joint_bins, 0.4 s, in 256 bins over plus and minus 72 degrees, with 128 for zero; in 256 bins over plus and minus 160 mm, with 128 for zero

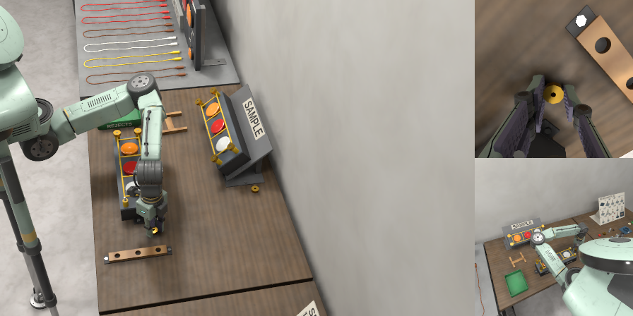R joints 3 103 85 116 -104 -89 -54, 423 -384 21, 0 0 -100, -91 -41 0, 24. Torso joints 614. Base. Camera -49 -1414 1423, 43 58 -70, 83 -55 6

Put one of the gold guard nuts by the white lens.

125 137 116 126 115 121 117 33 129 128 128 128
